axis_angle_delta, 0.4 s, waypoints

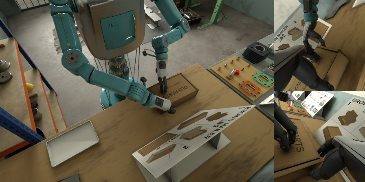R 600 3 50, -14 26 -95, 76 65 7, 50, tips 15 14 124, 21 79 125, 4 79 125. L 480 69 71, 16 1 -99, -90 41 -14, 84, tips 16 2 125, 21 -97 125, 4 -97 125. Base. Camera 894 -293 722, -54 28 -80, 48 87 -3

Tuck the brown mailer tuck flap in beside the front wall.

right position: 0.3 -0.2 1.1; gripper: 6.9; thumb: 0.0 -1.1 0.0; index: 0.0 1.2 0.0; middle: 0.0 1.1 0.0
left position: -0.1 0.0 0.9; rotation: 0.32 0.92 0.24 0.2; gripper: 9.6; thumb: -0.1 1.0 -0.1; index: 0.0 -1.0 -0.1; middle: 0.0 -1.4 0.0
base: 0.0 0.0 0.0
